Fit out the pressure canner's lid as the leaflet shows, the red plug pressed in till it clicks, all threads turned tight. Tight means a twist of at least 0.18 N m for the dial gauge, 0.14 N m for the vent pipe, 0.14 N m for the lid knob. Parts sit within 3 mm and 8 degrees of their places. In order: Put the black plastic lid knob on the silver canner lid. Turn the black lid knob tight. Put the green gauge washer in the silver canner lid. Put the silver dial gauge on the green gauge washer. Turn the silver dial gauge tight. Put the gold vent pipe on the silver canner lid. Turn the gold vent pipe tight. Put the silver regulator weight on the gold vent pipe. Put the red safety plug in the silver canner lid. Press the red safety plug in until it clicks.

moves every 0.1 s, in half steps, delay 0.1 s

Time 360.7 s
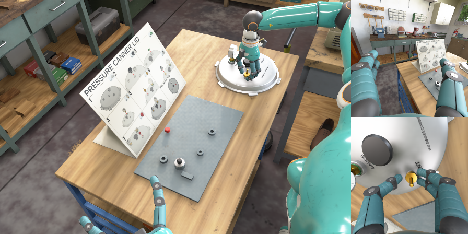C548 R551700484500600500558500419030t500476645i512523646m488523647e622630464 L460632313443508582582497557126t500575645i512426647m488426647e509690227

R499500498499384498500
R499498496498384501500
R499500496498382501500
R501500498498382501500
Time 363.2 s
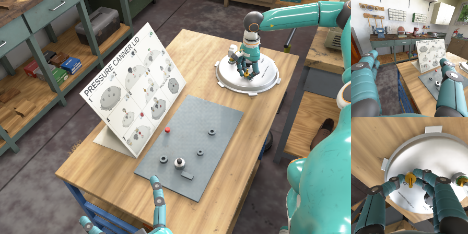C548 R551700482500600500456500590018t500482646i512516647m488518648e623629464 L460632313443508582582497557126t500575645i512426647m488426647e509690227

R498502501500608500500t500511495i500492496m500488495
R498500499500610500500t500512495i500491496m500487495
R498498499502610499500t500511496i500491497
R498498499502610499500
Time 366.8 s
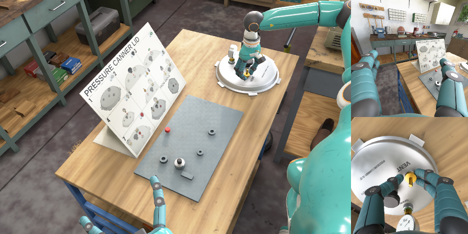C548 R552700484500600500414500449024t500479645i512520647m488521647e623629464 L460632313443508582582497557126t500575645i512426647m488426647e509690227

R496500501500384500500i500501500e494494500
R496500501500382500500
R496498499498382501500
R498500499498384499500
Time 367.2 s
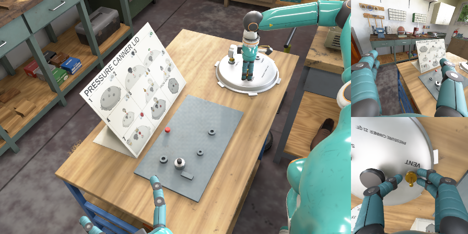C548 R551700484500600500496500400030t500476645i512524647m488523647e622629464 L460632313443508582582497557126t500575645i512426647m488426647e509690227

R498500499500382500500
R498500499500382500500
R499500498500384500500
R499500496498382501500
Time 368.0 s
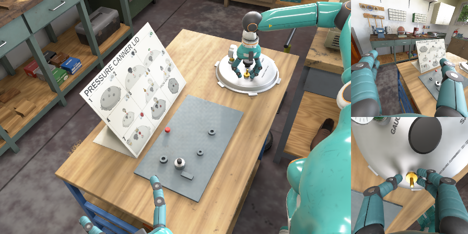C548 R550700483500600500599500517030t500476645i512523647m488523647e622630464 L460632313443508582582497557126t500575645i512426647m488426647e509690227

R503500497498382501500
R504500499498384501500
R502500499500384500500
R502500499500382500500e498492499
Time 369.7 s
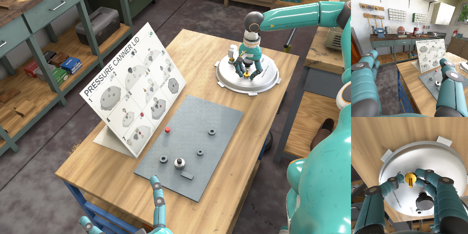C548 R552700483500600500422500562023t500480645i512519647m488519647e623630464 L460632313443508582582497557126t500575645i512426647m488426647e509690227

R499500498500544500500t500504500i500495500m500498500
R499500498500580500500t500499500i500499500
R499500498502598499500t500507497i500495498m500492497
R498500499502602499500t500515493i500489495m500485494
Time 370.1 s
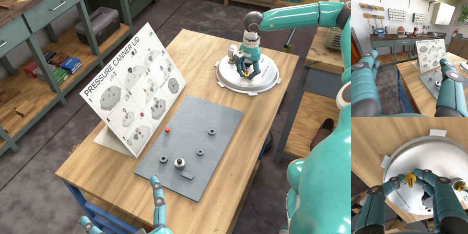C548 R552700482500600500445500584018t500482646i512516647m488518647e623630464 L460632313443508582582497557126t500575645i512426647m488426647e509690227

R498500499501604502500t500521490i500485493m500481492
R498500499501604502500t500519492
R498500499502604499500
R498498499502604499500
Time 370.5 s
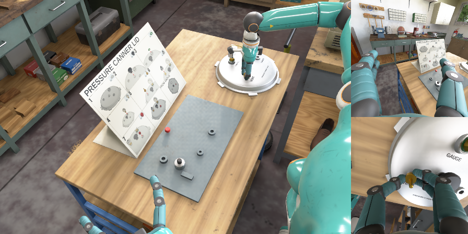C548 R551700482500600500521500598014t500484644i512515646m488517647e623630464 L460632313443508582582497557126t500575645i512426647m488426647e509690227

R498498501500604500500
R498500501500604500500e496492499
R498500501502604499500
R498500501502604501500
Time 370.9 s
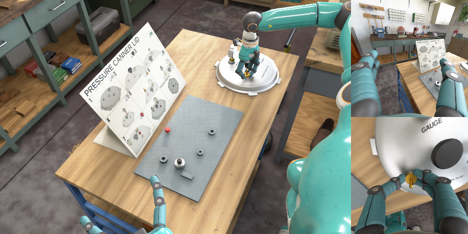C548 R551700483500600500584500554014t500485644i512515646m488517647e622630464 L461632313443508582582497557126t500575645i512426647m488426647e509690227

R498500501501604502500
R498500501500604500500
R498500501500604500500
R498500501502600499500
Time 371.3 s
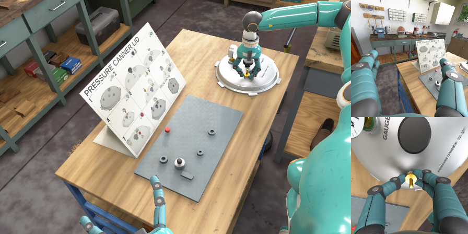C548 R551700483500600500599500488014t500485644i512515646m488517647e622630464 L461632313443508582582497557126t500575645i512426647m488426647e509690227

R498500499502576499500
R498500499501550502500
R498498499501538502500
R498498499500536500500
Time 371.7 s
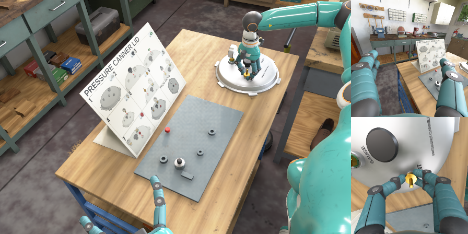C548 R551700484500600500570500428014t500485644i512515646m488517647e622630464 L461632313443508582582497557126t500575645i512426647m488426647e509690227

R496500499500536500500
R496500499501536502500
R496498499501536502500
R496498499500536500500
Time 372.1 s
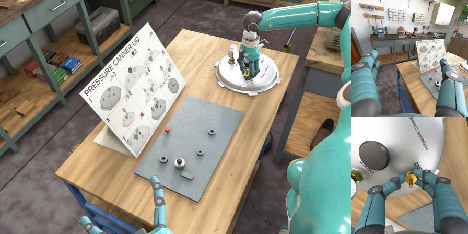C548 R551700484500600500547500412014t500485644i512515646m488517646e622630464 L461632313443508582582497557126t500575645i512426647m488426647e509690227

R496500499500536500500
R496500499501536502500
R496498499501536502500
R496498499500536500500
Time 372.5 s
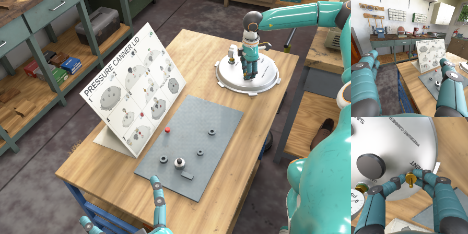C548 R552700484500600500521500402014t500485644i512515646m488517646e622630464 L461632313443508582582497557126t500575645i512426647m488426647e509690227

R496498499500536500500
R496498499501536502500
R496498499501528502500
R494498502501518502500i500488495m500481492
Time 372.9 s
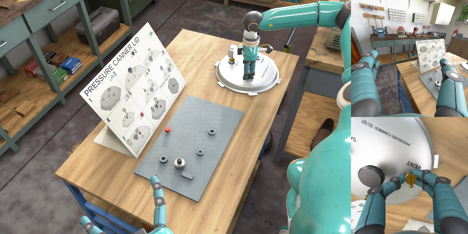C548 R552700484501600500497500400014t500485644i512514645m488517646e623630464 L461632313443508582582497557126t500575645i512426647m488426647e509690227

R494498502501512502500
R494498502501512502500
R494498502500514500500
R494498502500514500500
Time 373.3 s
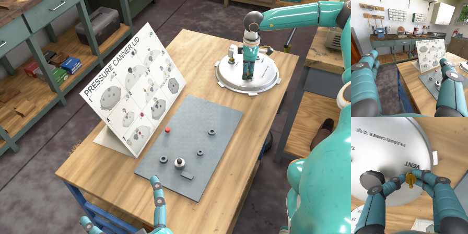C548 R552700484500600500483500401014t500484644i512513645m488517646e623629464 L461632313443508582582497557126t500575645i512426647m488426647e509690227

R494498502501512502500
R500500500500500500500
hold
Ri500490496m500480492
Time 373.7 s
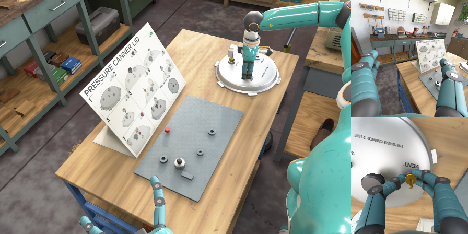C548 R552700484500600499478500403014t500484644i512513645m488517646e623629464 L461632313443508582582497557126t500575645i512426647m488426647e509690227

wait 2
R500500500500500500500t500516493i500491497m500482493
Rt500507497i500496498m500492497
R500500500500500500500t500499500i500501500m500501500
R500496500t500498500i500502500m500502500
R498472501t500497500i500503500m500503500
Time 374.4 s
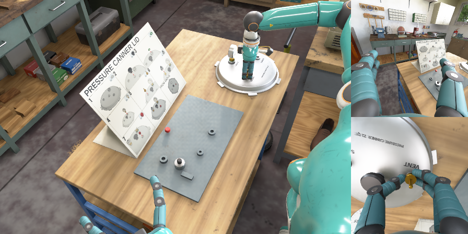C548 R552700484501600499479499402016t500483645i512514646m488518647e623629464 L460632313443508582582497557126t500575645i512426647m488426647e509690227

R495444497502498501500t500497500i500504500m500503500
R485426479514480511500t500490500i500511500m500508500
R471426459529456519500t500484501i500517501m500514500
R456456436544434522500i500516501
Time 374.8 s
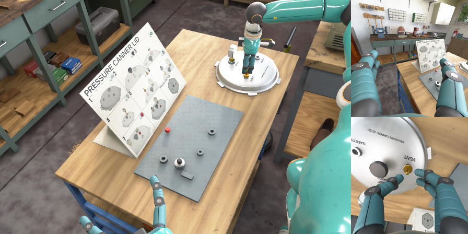C548 R549688481495600507490506401029t500476645i512521646m488524647e625626463 L460632313443508582582497557126t500575645i512426647m488426647e509690227

R443492421553420522500
R432508408551416516500
R423510398545418509500
R419512397532428503500t500499500
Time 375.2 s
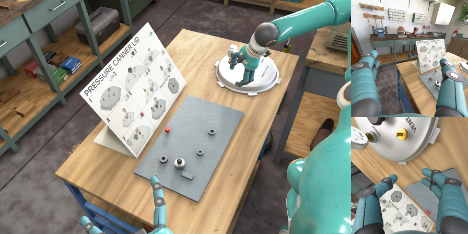C548 R536685463469589532542544420052t500465646i512534647m488534647e627623461 L461632313443508582582497557126t500575645i512426647m488426647e509690227

R417512400520436498500e407556524
R421510398515438493500
R425510397515440493500
R432512393515438493500
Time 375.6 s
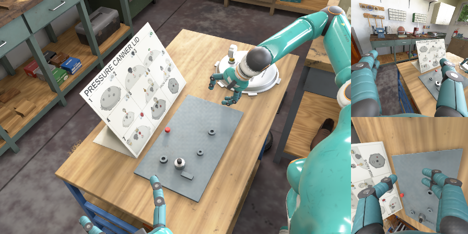C548 R518687440455585528574553459052t500465646i512534647m488534647e609635466 L460632313443508582582497558126t500575645i512426647m488426647e509690227

R440514391517436495500
R445514387527434494500e389530477
R448516382539434492500e369522460
R446518378557436489500e339518432
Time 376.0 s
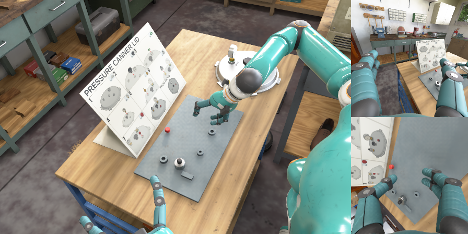C548 R505690415448583520586551509053t500465646i512534647m488534647e585645464 L461632313443508582582497558126t500575645i512426647m488426647e509690227

R445522381576440488500e323508397
R447520388585448483500e327492364
R451518394586456480500e347458339
R461518413574468482500e386436342
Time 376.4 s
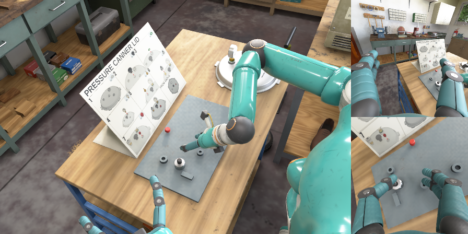C548 R493695391445572542574517565053t500465646i512534647m488534647e548646442 L460632313443508582582497558126t500575645i512426647m488426647e509690227

R473512439556478485500e428438367
R485508465536488489500e461458412
R493506483519494492500e482476449
R496502493
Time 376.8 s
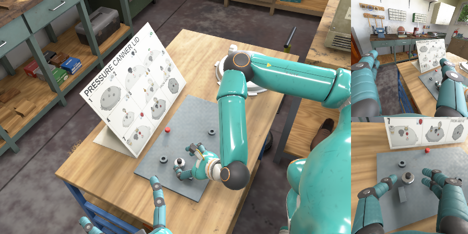C548 R488697379444558560563483576053t500465646i512534647m488534647e530634414 L460632313443508582582497558126t500575645i512426647m488426647e509690227

hold
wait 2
R500500500500500500500
hold
hold
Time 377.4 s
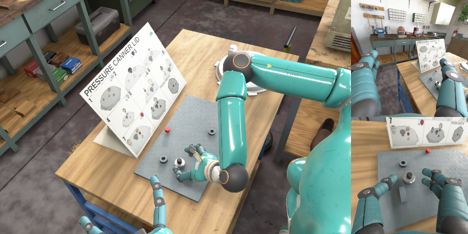C548 R487697379444557560563481576053t500465646i512534647m488534647e529633411 L460632313443508582582497557126t500575645i512426647m488426647e509690227

R497512505t500505500i500495500m500495500e499498498
R494524508e499498496
R491534511t500505500i500495500m500495500e498496492
R489538514t500505500i500495500m500495500e497494490
R491534513t500505500i500495500m500495500e497496490
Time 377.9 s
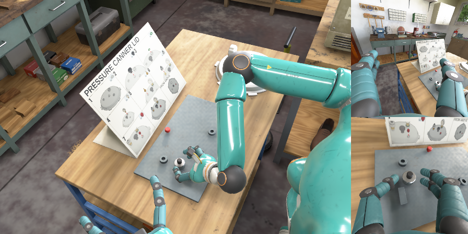C548 R486702380444557560563481576044t500469646i512530647m488530647e529632410 L460632313443508582582497557126t500575645i512426647m488426647e509690227

R495526510t500505500i500495500m500495500e498498492
R497514505500498500500t500505500i500495500m500495500
Rt500505500i500495500m500495500
Rt500500499i500495500m500495500
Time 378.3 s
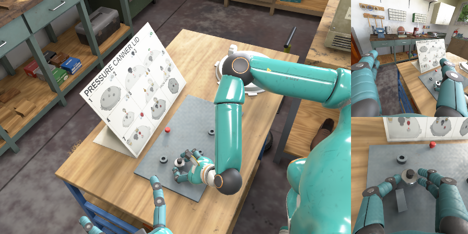C548 R485707382444557560562481576034t500474646i512525647m488525647e528632408 L460632313443508582582497557126t500575645i512426647m488426647e509690227

Rt500499500i500495500m500499500
Ri500495500
Ri500495500
Ri500494500
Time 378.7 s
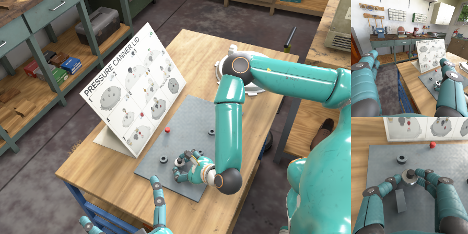C548 R485707382444557560562481576030t500474646i512519647m488523647e529632408 L460632313443508582582497557126t500575645i512426647m488426647e509690227

Ri500494500
Ri500494500
Ri500493499
Rt500504499i500496498m500496499
Rt500509497i500493497m500493498
R500498500t500514495i500489495m500489496
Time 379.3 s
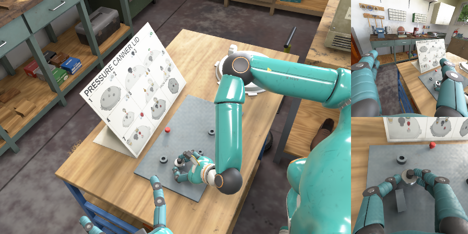C548 R485707382444557560562481576028t500474646i512515648m488522647e529632408 L461632313443508582582497557126t500575645i512426647m488426647e509690227

R503474503498502501500t500514496m500490497
R508446512498504501500t500511497m500492498
R527438546495512497500t500512497m500492498
R550446581493522496500t500511497
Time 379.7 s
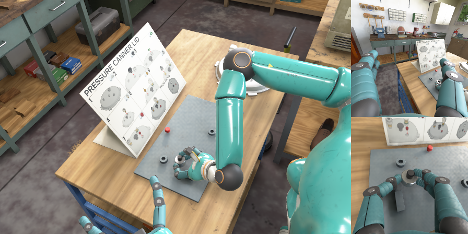C548 R485701384445558560563482575025t500476645i512515647m488521646e530628411 L460632313443508582582497557126t500575645i512426647m488426647e509690227

R564458600493526496500t500512496e553454584
R567468605493528496500t500513496i500488495m500491497e560442574
R568474609494530495500e565450568
R568478607496532495500e570466573
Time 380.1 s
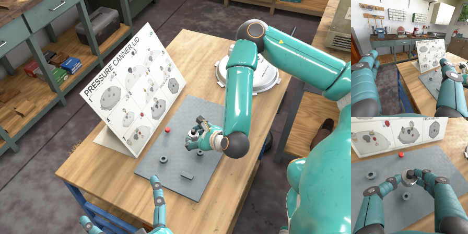C548 R498692404458563565575484564025t500476645i512515647m488521646e541617428 L460632313443508582582497557126t500575645i512426647m488426647e509690227

R568478609496532495500e578476572
R568478609499530496500
R568484607501530498500
R568486607501532498500
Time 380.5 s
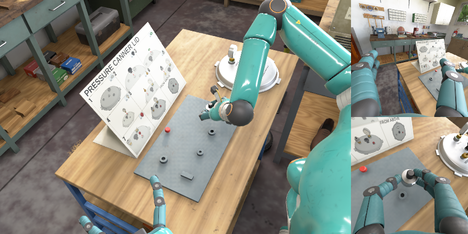C548 R512688425473566570586484548025t500476645i512515647m488520646e558611444 L460632313443508582582497557126t500575645i512426647m488426647e509690227

R568486609503532497500e590498550
R568488609504532499500e589498540
R568490609506530500500e587502532
R570494606508530500500
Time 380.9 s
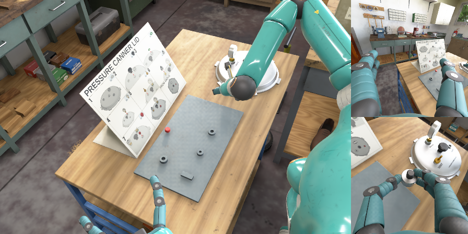C548 R527685450492565575595482526025t500476645i512515647m488520646e579610455 L460632313443508582582497557126t500575645i512426647m488426647e509690227

R568492607510530499500
R565496606510528499500
R555498584508522500500
R539498561508516500500
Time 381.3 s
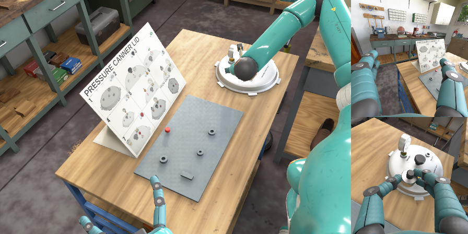C548 R543683474509561579598481503025t500476645i512515647m488520646e597614461 L460632313443508582582497557126t500575645i512426647m488426647e509690227

R521496535506510500500
R512498517
R504500507502502499500
hold
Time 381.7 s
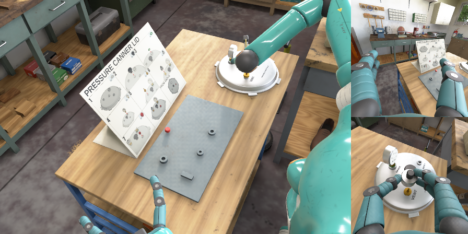C548 R551683486518558580598481492025t500476645i512515647m488520646e603615462 L460632313443508582582497557126t500575645i512426647m488426647e509690227

R499500498
hold
hold
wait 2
R500506487
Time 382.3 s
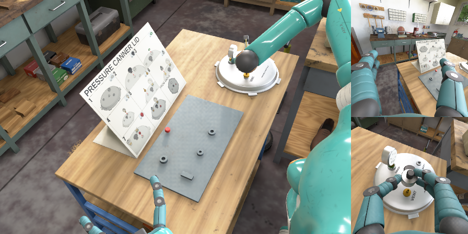C548 R551683486519557580598481491025t500476645i512515647m488520646e603615462 L460632313443508582582497557126t500575645i512426647m488426647e509690227

R501516475499500498500
R499520475
R499518484499502498500
R500514492
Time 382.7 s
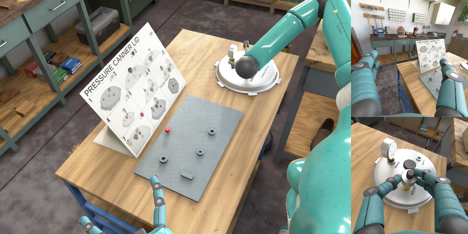C548 R551686482519557580598480491025t500476645i512515647m488520646e599616462 L460632313443508582582497557126t500575645i512426647m488426647e509690227

R499508498
R500504500
hold
hold
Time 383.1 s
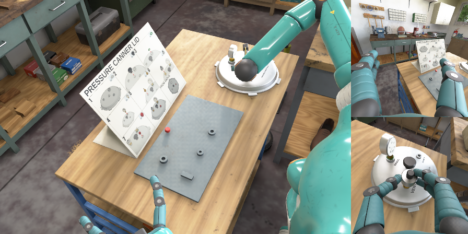C548 R551688481520557580597480490025t500476645i512515647m488520646e598617462 L460632313443508582582497557126t500575645i512426647m488426647e509690227

hold
R499500498
R499504498
R500508500
R500508500
R500508500
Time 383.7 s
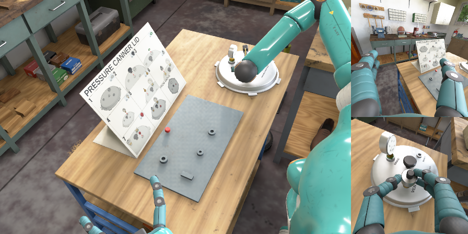C548 R551689481520557580597479490025t500476645i512515647m488520646e597617462 L460632313443508582582497557126t500575645i512426647m488426647e509690227

R500508500
R500510500
R500510500
R500508500
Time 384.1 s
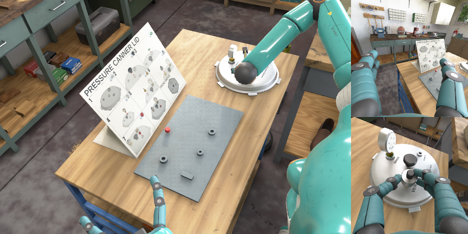C548 R551691481520557580597479490025t500476645i512515647m488520646e596618462 L460632313443508582582497557126t500575645i512426647m488426647e509690227

R500508500
R499506498
hold
R500500500
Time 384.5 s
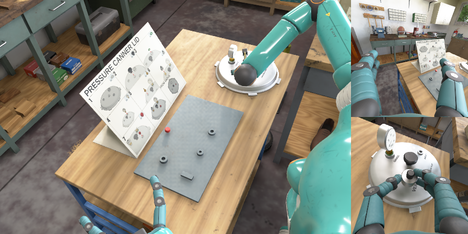C548 R551693481520557580597479490025t500476645i512515647m488520646e595619462 L460632313443508582582497557126t500575645i512426647m488426647e509690227

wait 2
Rt500506498i500494498m500495499
Rt500501500i500499500m500499500
R500500500499498498500t500498500i500502500m500502500
R499496498t500497500i500503500m500503500
R499474490500500500500t500496500i500504500m500504500
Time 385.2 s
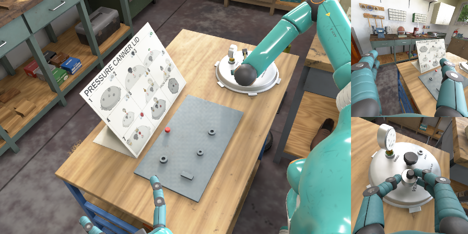C548 R551693481520557580597479491027t500475645i512516647m488522647e595619462 L460632313443508582582497557126t500575645i512426647m488426647e509690227

R492450480497500505500t500492500i500512500m500508500
R472436463484494522500i500515499m500508500e538470493
R450436446466486540500t500496500i500512499e565468493
R429458438451478559500
